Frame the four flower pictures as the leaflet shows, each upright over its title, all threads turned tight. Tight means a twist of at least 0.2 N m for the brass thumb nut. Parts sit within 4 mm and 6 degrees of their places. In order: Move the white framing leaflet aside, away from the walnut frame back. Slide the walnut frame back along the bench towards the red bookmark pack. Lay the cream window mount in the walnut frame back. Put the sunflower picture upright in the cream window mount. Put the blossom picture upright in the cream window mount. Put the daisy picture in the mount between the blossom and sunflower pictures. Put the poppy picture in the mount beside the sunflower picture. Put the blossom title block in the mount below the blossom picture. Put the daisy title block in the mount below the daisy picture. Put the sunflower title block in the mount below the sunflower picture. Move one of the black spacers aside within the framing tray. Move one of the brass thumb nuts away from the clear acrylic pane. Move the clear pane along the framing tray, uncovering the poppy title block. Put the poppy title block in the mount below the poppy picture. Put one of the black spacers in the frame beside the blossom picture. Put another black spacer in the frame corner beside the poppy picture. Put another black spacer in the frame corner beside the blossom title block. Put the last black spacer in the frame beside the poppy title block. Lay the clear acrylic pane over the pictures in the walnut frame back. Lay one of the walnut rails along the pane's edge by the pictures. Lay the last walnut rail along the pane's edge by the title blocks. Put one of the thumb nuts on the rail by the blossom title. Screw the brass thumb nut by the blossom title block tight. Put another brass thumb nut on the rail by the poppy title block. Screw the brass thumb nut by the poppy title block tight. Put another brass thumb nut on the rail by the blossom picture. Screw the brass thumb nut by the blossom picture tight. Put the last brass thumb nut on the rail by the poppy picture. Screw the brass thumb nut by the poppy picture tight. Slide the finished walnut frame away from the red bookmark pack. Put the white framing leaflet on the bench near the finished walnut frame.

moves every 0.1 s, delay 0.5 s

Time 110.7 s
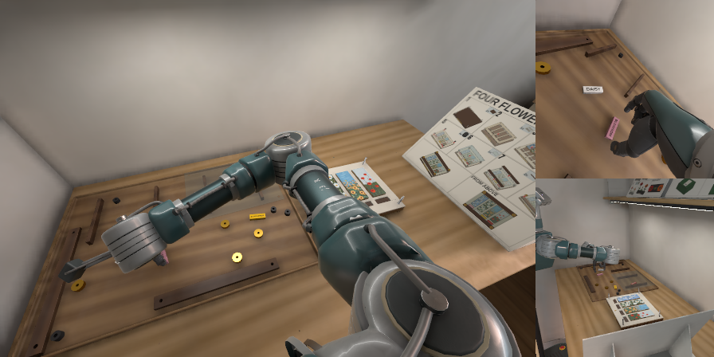C547 R433625309500600500449500586041t515508625i515586626m506544574r490541566l479539560e514574334 E462546

R499514498t500502500i500498500
R500510498t500504500i500496500
R500505499
R500503499t500504500i500496500
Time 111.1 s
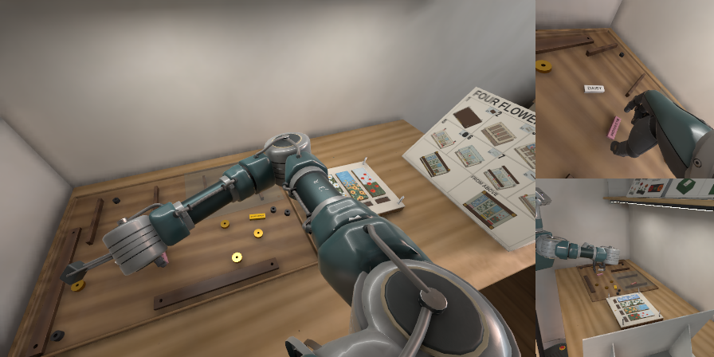C547 R433628308500600500449500586041t515508625i515586626m506544574r490541566l479539560e514574334 E462546

Rt500503500i500495500
Rt500503500
Rt500504500i500495500
Ri500495500
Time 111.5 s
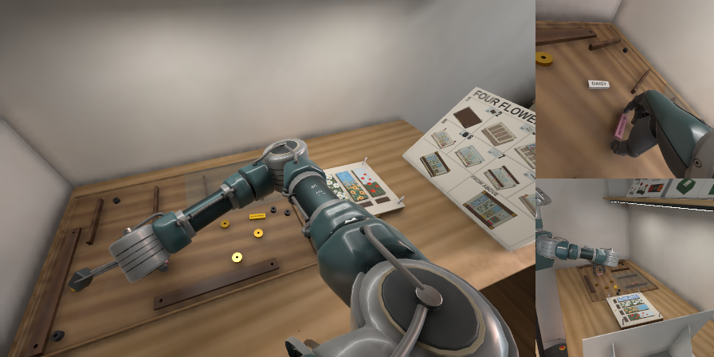C547 R432633308500600500449500586038t515511625i515583626m506544574r490541566l479539560e513578333 E462546

Rt500504500
Rt500504500i500494500
Rt501504500
Rt501504500i501494500
R501501499t501500500i501497500
Rt500504499i501494499m500500499
Rt500508499i501490499m500500497r500500498l500500498
Rt500512498i501487498r500500497
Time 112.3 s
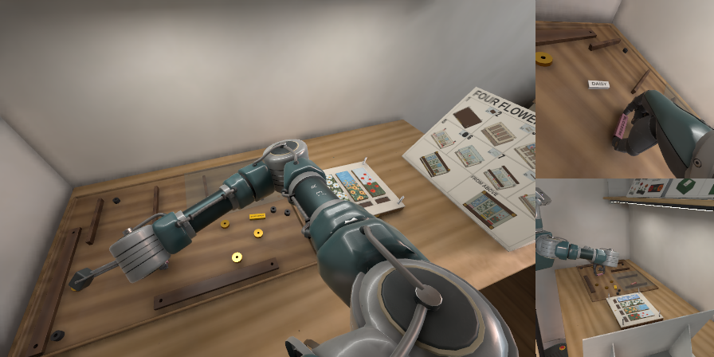C547 R432633308500600501449499586030t515516625i514579626m506544574r490541566l479539560e513578333 E462546

Rm500500497r500500497l501500497
Rt501512498i501487498m500500497r500500497
R501499498m500500497r500500497l501501497
R501491498m500500497r500500497e500492502
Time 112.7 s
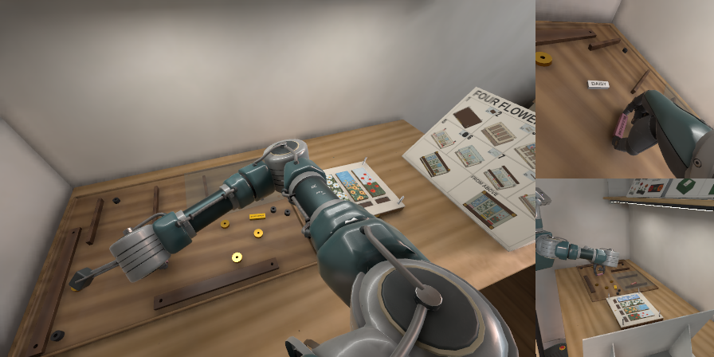C547 R432633308500600501449499586029t515517625i515577626m506544574r490541566l479539560e514578333 E462546

R501481499m500500497r500500497l500500498e501487504
R503472502500499500500m500500497r500501497l500500498e504484505
R508468505500497500500e512482507
R518467513500493500500m500500497r500501498l500501498
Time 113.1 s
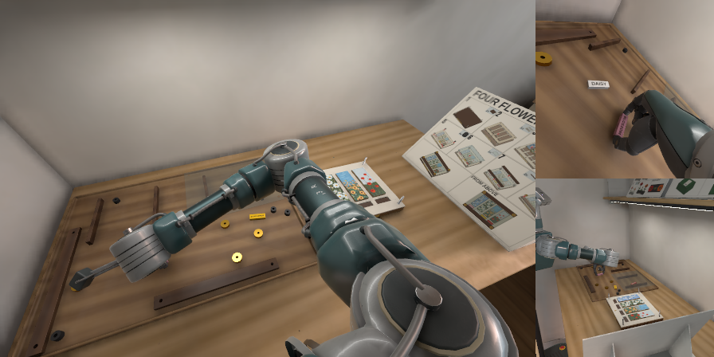C547 R432633308500600501449499586027t515518624i515576626m506544570r490540562l479539557e514578333 E462546

R530470520500489500500
R541475526499485500500
R548480529499482500500m500501499r499501499l500501499
R554488529500481500500e591482489
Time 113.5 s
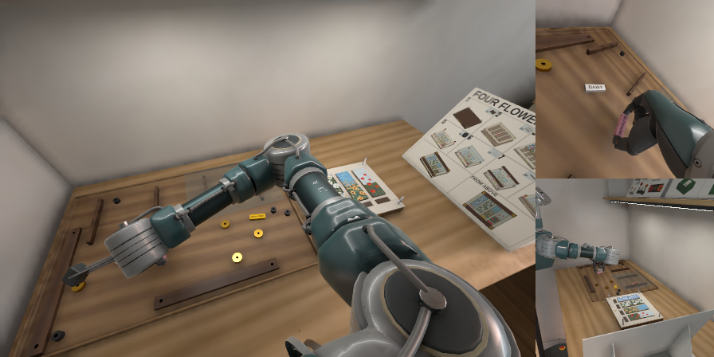C547 R433626309500600500449500586027t515518624i515576626m506544566r490541559l479539553e514574334 E462546

R557493528500480500500
R559497525500480500500
R560498523500479500500
R562499520500479500500
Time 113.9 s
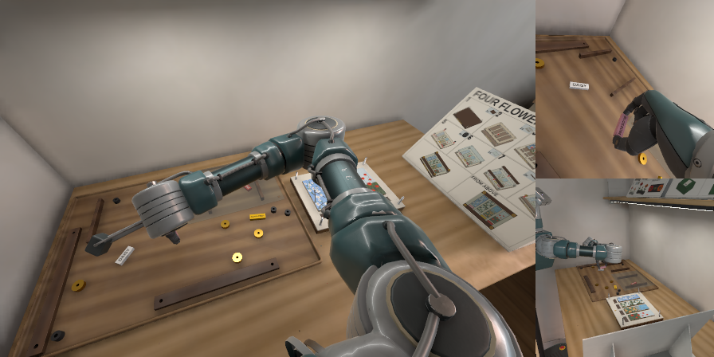C547 R445614317500600500436500577027t515518624i515576626m506544563r490541557l479540552e534566338 E462546

R563500518500479500500
R564500515500479500500
R565500512500479500500
R565500508500478500500e533493456
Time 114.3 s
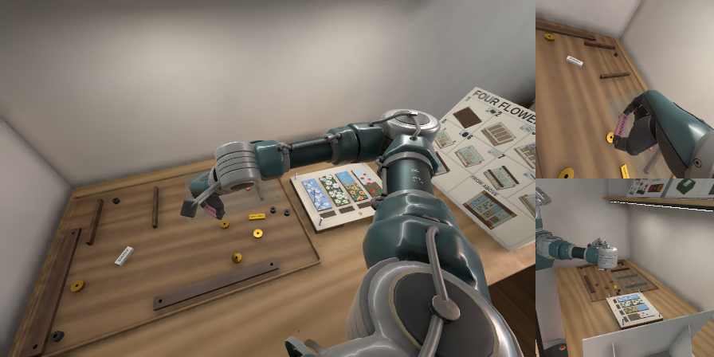C547 R466610328500600500419500558027t515518624i515576626m506545563r490542556l478541551e571559329 E462546

R565501504500478500500e525497460
R565503501500479500500
R565507498499479499500
R562512495499480499500
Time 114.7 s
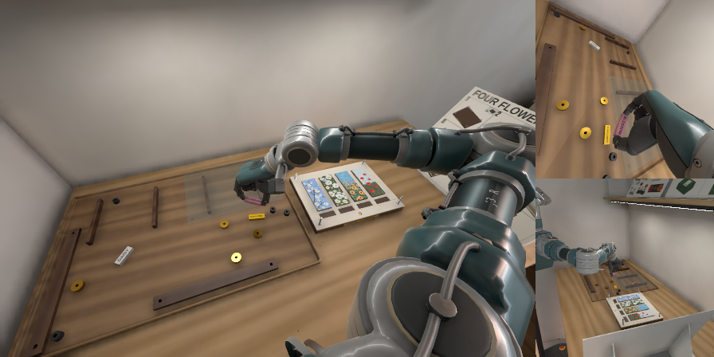C547 R496610337500600500404500527027t515518624i515576626m506545563r490542556l478541551e597554309 E462546

R554517494500482499500
R534524495500488499500
R513528497
R502527498
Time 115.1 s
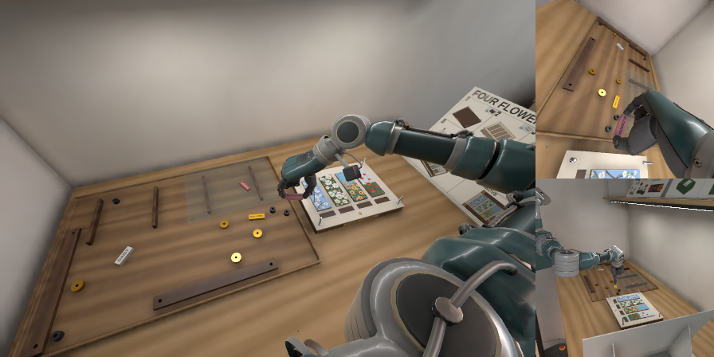C547 R524611340499600501400499497027t515518624i515576626m506545563r490542556l478541551e609552291 E462546

R499521498
R499511499
R500503499
hold
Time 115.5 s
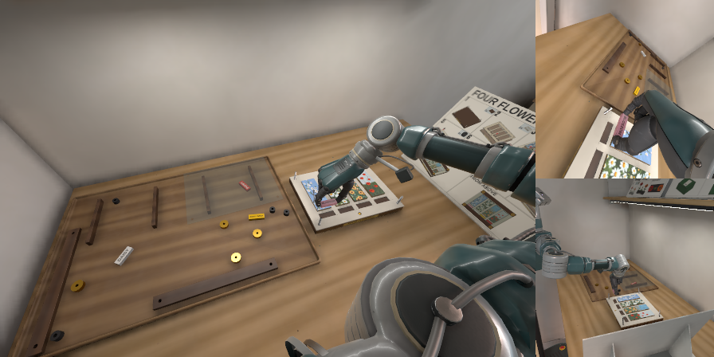C547 R546618339499600501403499474027t515518624i515576626m506545563r490542556l478541551e612551282 E462546

hold
R499501499500499500500
R500502499
R500503499
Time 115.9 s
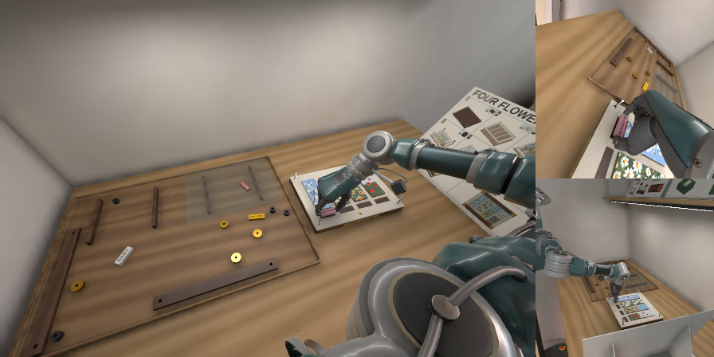C547 R547626338500600500404500473027t515518624i515576626m506545563r490542556l478541551e611551285 E462546

R499503499
R499502499
Re500505501
hold
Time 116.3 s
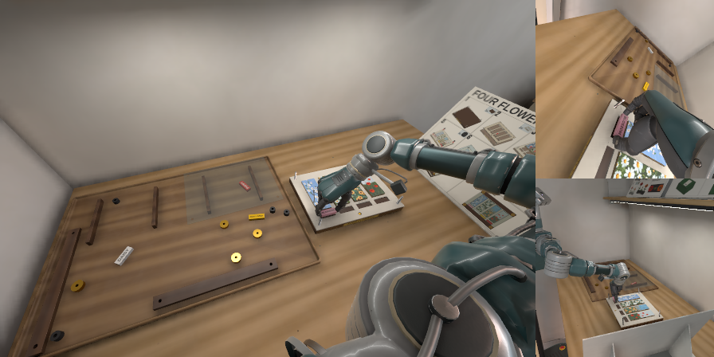C547 R547627338500600500404500472027t515518624i515576626m506545563r490542556l478541551e611551285 E462546

hold
R500500500
R500501500t500509499i501490499r500501500
Rt500503500i501497500r500501500
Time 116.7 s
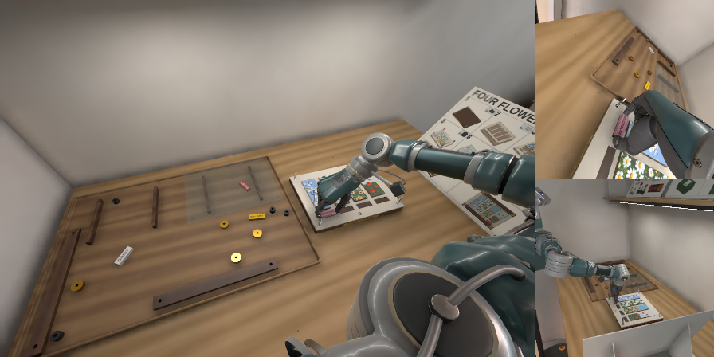C547 R547628338500600500404500472027t515518624i515576626m506545563r490542556l478541551e611551285 E462546

Rt500499500i500501500r500499500
Rt500499500i500502500r500499500
Rt500498500i500502500
Rt500498500i500502500
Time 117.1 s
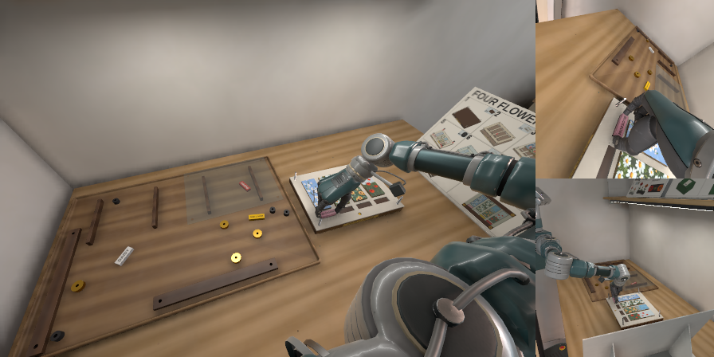C547 R547629339500600500404500472027t515518624i515576626m506545563r490542556l478541551e611553285 E462546

Ri500502500
Rt500498500i500502500
R499500499i500502500
R497500499i500502500
R496500499
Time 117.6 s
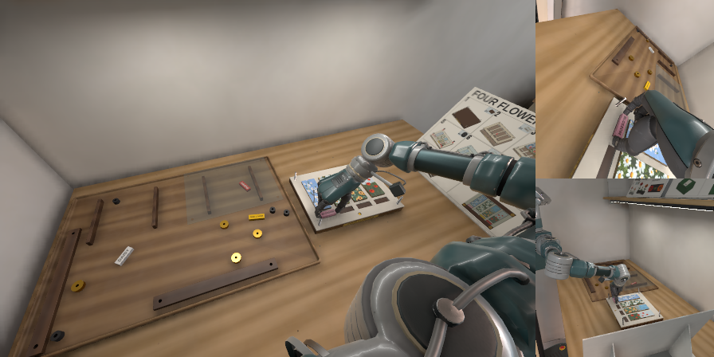C547 R547629339500600500404500472030t515516624i515578626m506545563r490542556l478541551e611553285 E462546

R500500500
R504499500
R502499500t501500500
R498499499m500500502r500500501l500499501
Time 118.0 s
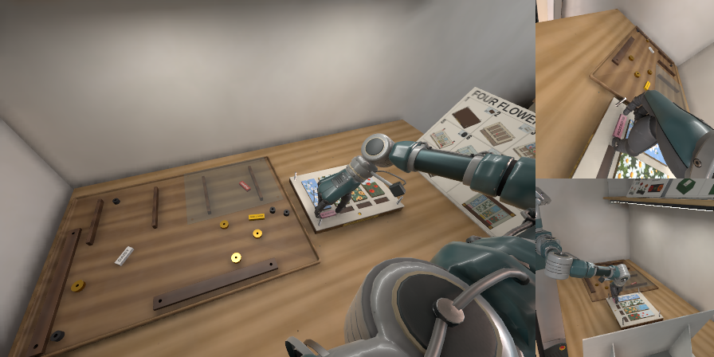C547 R547629339500600500404500472032t515515624i515579626m506545563r490542556l478541551e611553285 E462546

Rt500501500i500499500m500499506r500498503l500499503
Rr500499506
Ri500499500m500500506l501499506
Rm500500506r500500503l501499504
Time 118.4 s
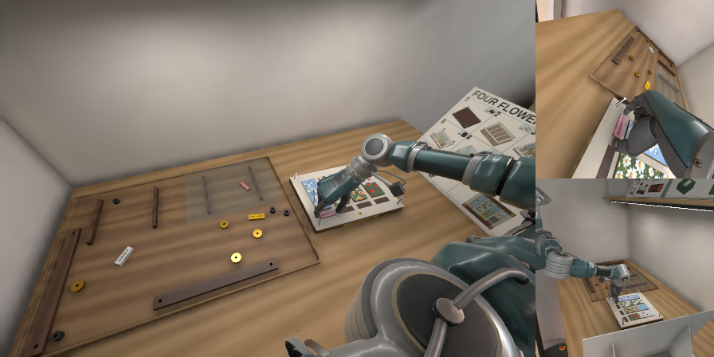C547 R547629339500600500404500472034t515514624i515581626m506545563r490542556l478541551e611553285 E462546

R499498499r500500502l500500503
R499490499r500500502l500500502
R499481499t500497500i501502500m500500501r500500502
R497473498500499500500t500493500i501506500r500500502
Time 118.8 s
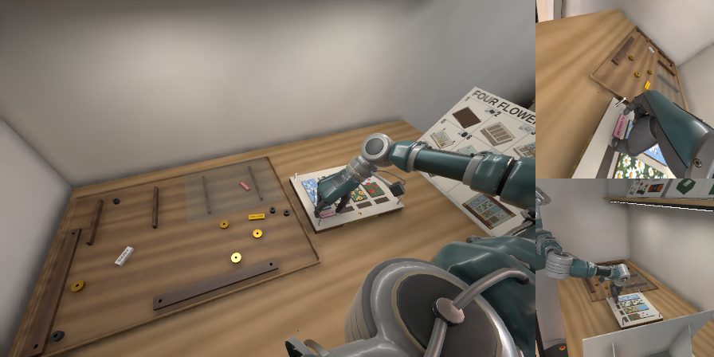C547 R547629339500600500404500472033t515514624i515580626m506544568r490540560l478540553e611553285 E462546

R491469497500498500500i500506500r500500502l501500501
R473473494499495500500
R453480490499491499500
R441488488500488499500
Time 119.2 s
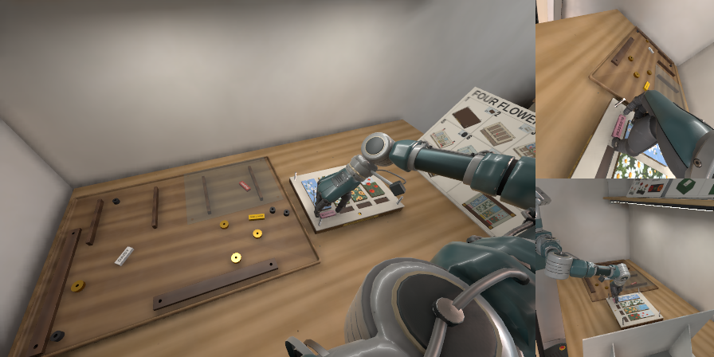C547 R547628339500600500404500472032t515514624i515580626m506544573r490540563l478539558e611553285 E462546

R438492486500488500500
R437496485500488501500
R437498485500487501500
R437499485500487500500
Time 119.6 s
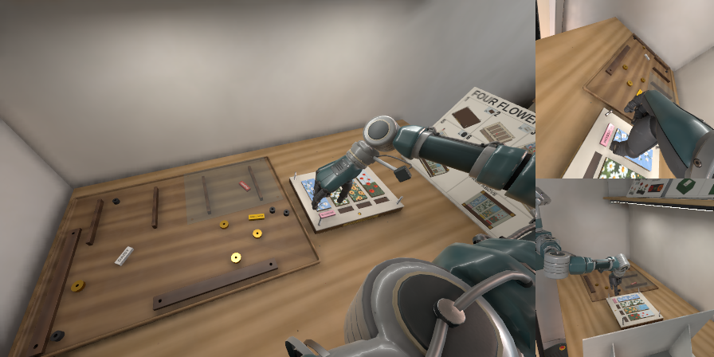C547 R544616338500600501405500470041t515508624i515586626m506544574r490540566l479539559e611552285 E462546

R437499485500488500500
R437500485500488501500
R437500485500488501500e446503539
R438499485501488500500
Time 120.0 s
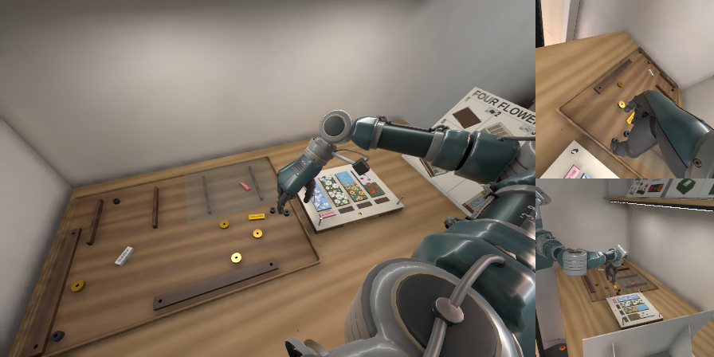C547 R516611332500600500412500452042t515508624i515586626m506544574r490540566l479539560e602554302 E462546

R438498486501487500500
R437499485500487501500
R437500485500488501500e433503517
R438500485501488501500e432502511
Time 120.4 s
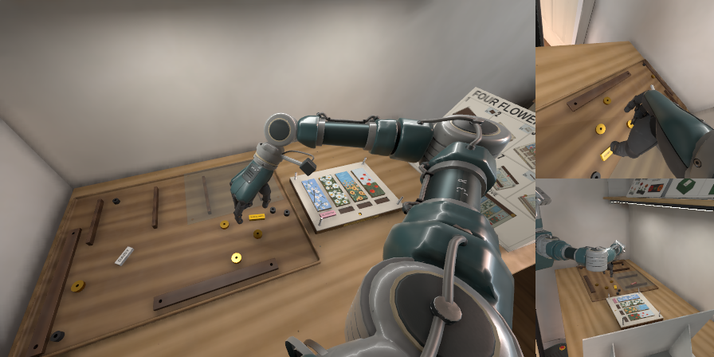C547 R489611326500600500423500436042t515508624i515586626m506544574r490540566l479539560e582557322 E462546

R438500485501488501500e430501505
R438503485500488501500e430505498
R438505486500488501500e428507491
R441512486501488500500e432508485
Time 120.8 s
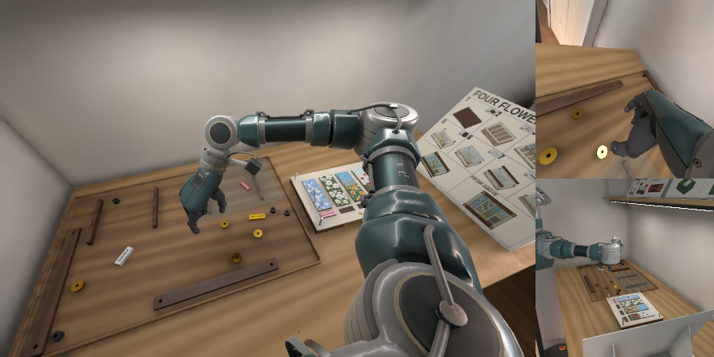C547 R462611320501600500436500423042t515508624i515586626m506544574r490540566l479539560e555558336 E462546

R446517487501489500500e437511480
R457520489501492501500e449512480
R468522492501494501500
R482521496501496501500
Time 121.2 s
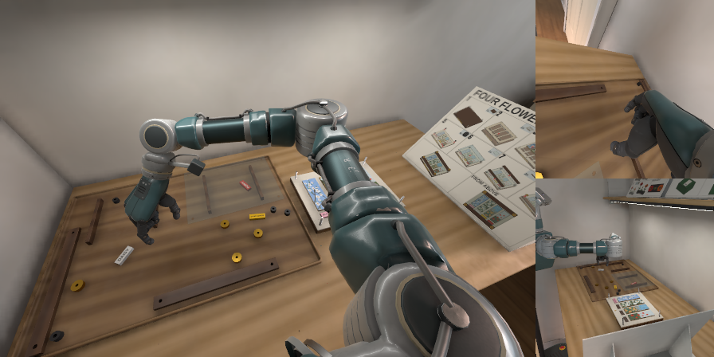C547 R435612315500600499451500413042t515508624i515586626m506544574r490540566l479539560e524559338 E462546

R491518497
R497511498
R499503499500500500500
hold
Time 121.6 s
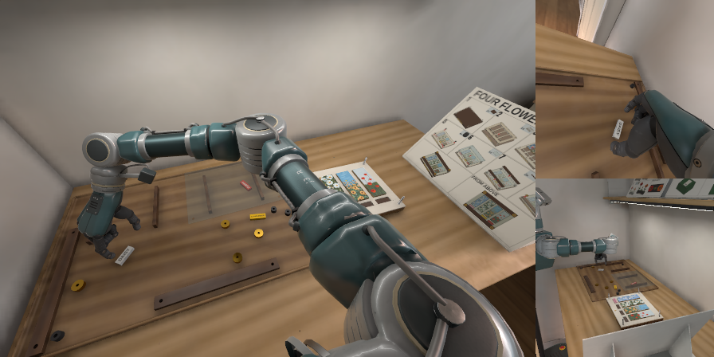C547 R413618309501600500466500406042t515508624i515586626m506544574r490540566l479539560e498562330 E462546

hold
hold
hold
hold
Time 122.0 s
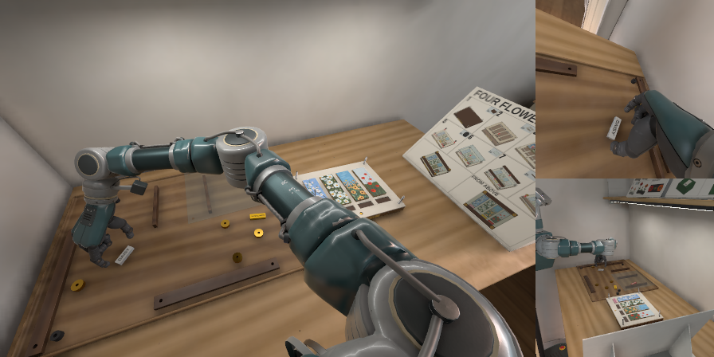C547 R407625309500600500469500405042t515508624i515586626m506544574r490540566l479539560e491567326 E462546

R501500499
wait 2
R500500498
hold
R500503498
R499509498
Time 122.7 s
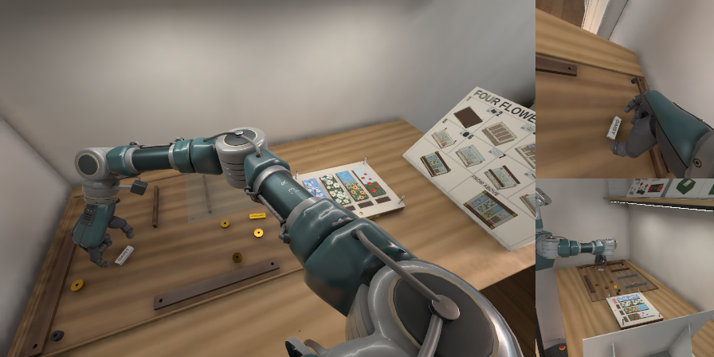C547 R407625309500600500469500405042t515508624i515586626m506544574r490540566l479539560e491567326 E462546

R499514498
R499515498
R500512499t500506500i500496500
R500508498
R500504499t500505500i500496500
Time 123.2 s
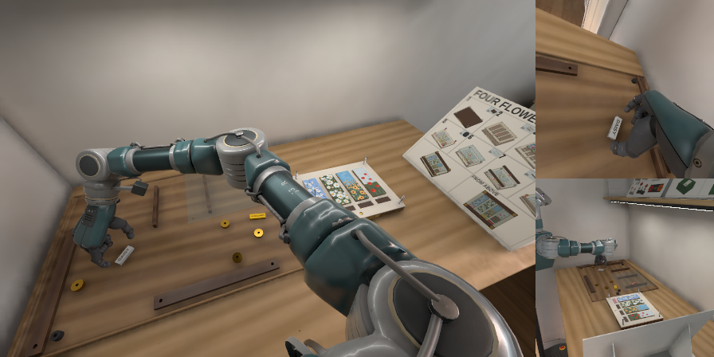C547 R407626309500600500469500405042t515508624i515586626m506544574r490540566l479539560e491567326 E462546

Rt500504500i500495500
hold
Rt500503500
Rt500503500i500495500
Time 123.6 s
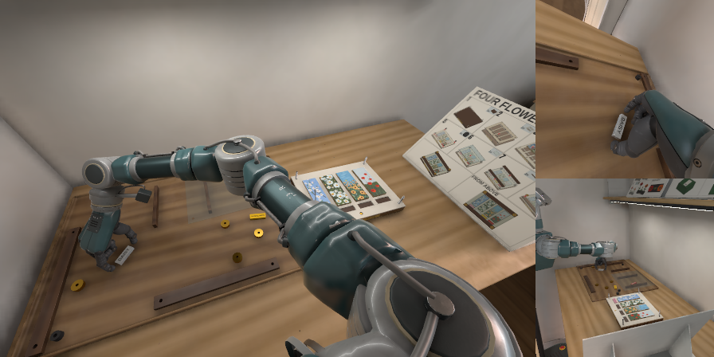C547 R407632308500600500469500405038t515511624i515584626m506544574r490540566l479539560e490570325 E462546

Rt500503500
R500501499t500504500i500495500
Rt500504500i500495500
Rt500502500i500497500
Rt500506499i501492499m500500498r500500498l500500498
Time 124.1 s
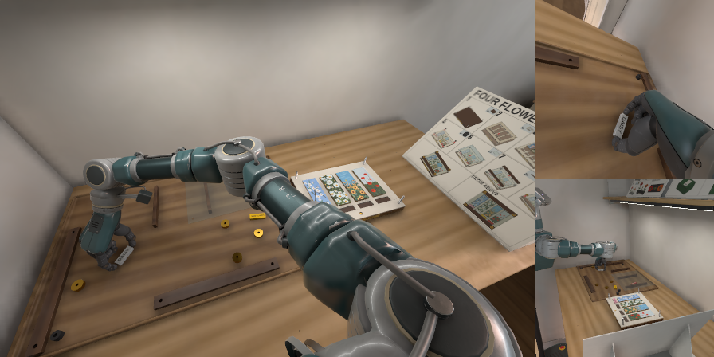C547 R407633308500600499469500405031t515516624i515581626m506544574r490540566l479539560e490571325 E462546

Rt501510498i502488498m500500497r500500497
Rt501510498m500500497r500500497l501500497
Rt501512498i501487498m500500497r500500497
Rm500500497r500500497l501500497
Rm500500497r500500497
Rm500500497r500500497l500500498
R500496500m500500497r500501497l500500498
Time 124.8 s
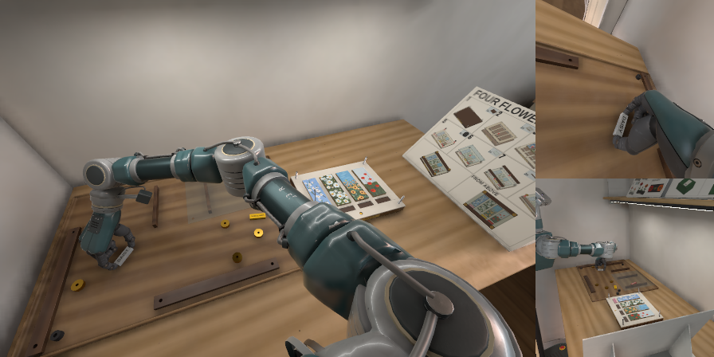C547 R407633308500600499469499405027t515519624i515578626m506544573r490540565l479539559e490571325 E462546

R500486500
R502476499m500500497r500501498l500501498e502486504
R506469499e507481507
R515467501500502500500
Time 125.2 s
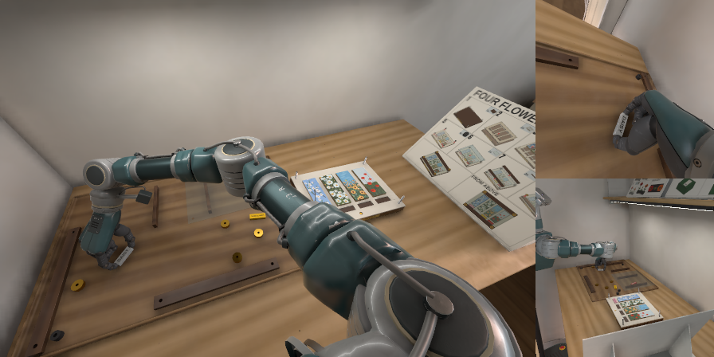C547 R407633308500600499469500405026t515519624i515577625m506544569r490540561l479539555e490571325 E462546

R527468505500505500500m500501499r499501499l500501499
R540472508500507500500
R550478510500509500500e555488520
R556484511499510499500e564488517
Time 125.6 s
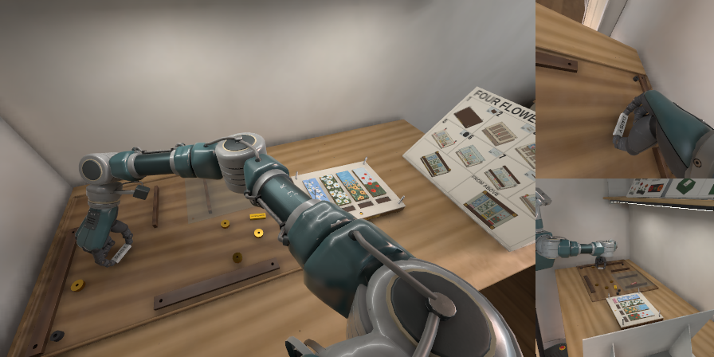C547 R407628308500600500469500405026t515519624i515577625m506544565r490541558l479540553e491568326 E462546

R560490512499511499500e567491512
R562496512500511499500
R562497513500511500500
R563500513499511500500
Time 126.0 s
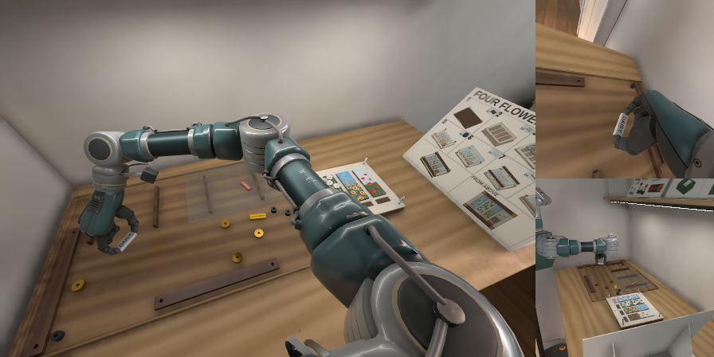C547 R418615311500600500463500407027t515519624i515577625m506545563r490542557l478541551e505561333 E462546

R563500513499512499500e570497486
R563500513500511499500e567496480
R562500513500511499500e566496474
R563500512499511499500e561497469
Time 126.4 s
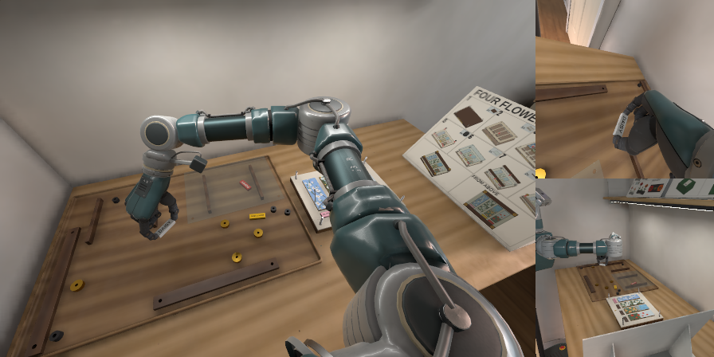C547 R440609316500600500451500413027t515519624i515577625m506545563r490542556l478541551e533557338 E462546

R562499513500511500500
R562500513500511500500
R563500513500511499500
R563500513500512499500
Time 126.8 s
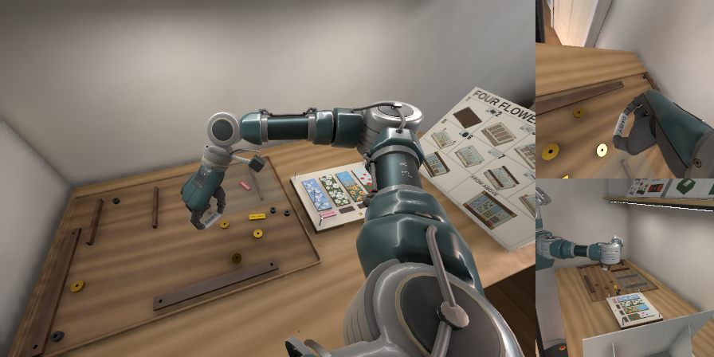C547 R467610322499600500436500423027t515519624i515577625m506545563r490542556l478541551e563557333 E462546

R562499513500512499500
R562500513500511499500e531495457
R563501514500511499500e525498459
R562502514500511500500e520498462
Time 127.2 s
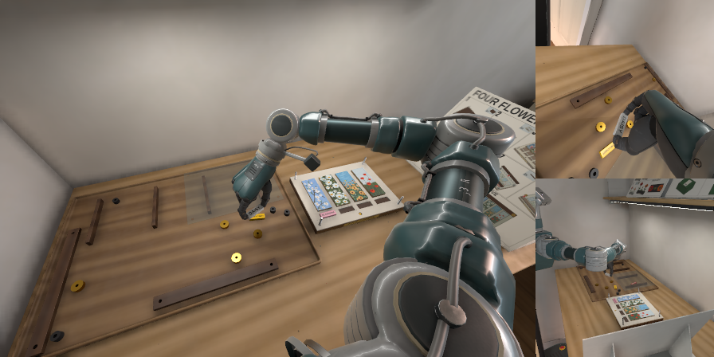C547 R497610329499600500423499436027t515519624i515577625m506545563r490542556l478541551e589555317 E462546

R562504513500511500500e515497467
R560509512500511499500e511497473
R556514512500510499500e508500479
R541520509500507499500
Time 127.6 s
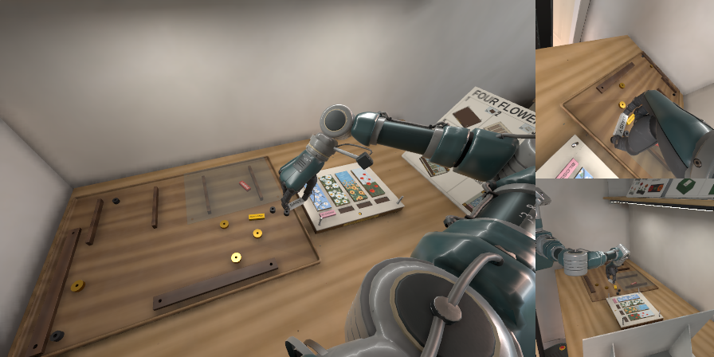C547 R521610334500600500414500449027t515519624i515577625m506545563r490542556l478541551e605553298 E462546

R520526504500504499500
R505527501
R499523500
R499515499
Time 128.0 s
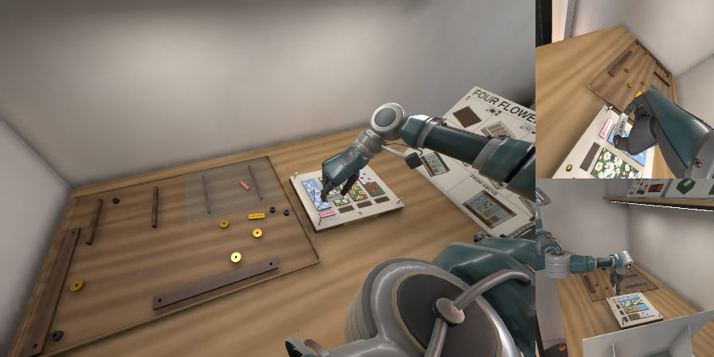C547 R551612341499600500406499465027t515519624i515577625m506545563r490542556l478541551e612552283 E462546

R499506499
hold
hold
hold
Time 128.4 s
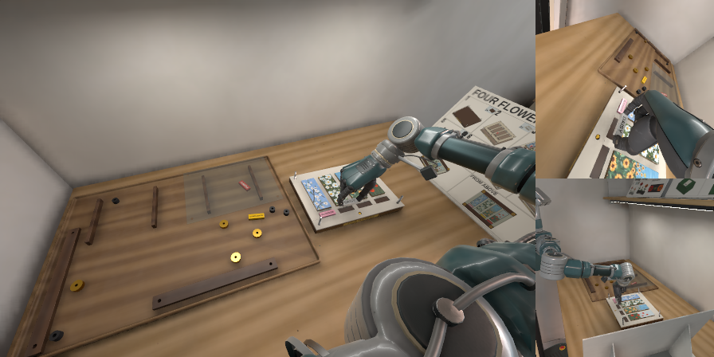C547 R562622343500600500404500472027t515519624i515577625m506545563r490542556l478541551e612552281 E462546

hold
hold
hold
R499500500
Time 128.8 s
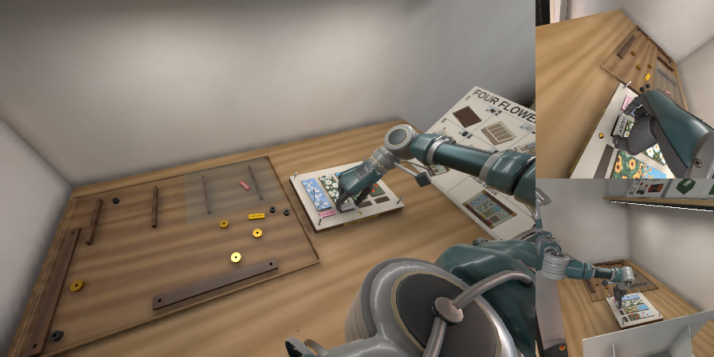C547 R562626343500600500404500472027t515519624i515577625m506545563r490542556l478541551e612552282 E462546

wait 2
R499499499
hold
R499500498
R499502498
R499503498
R500503499
R500502499
hold
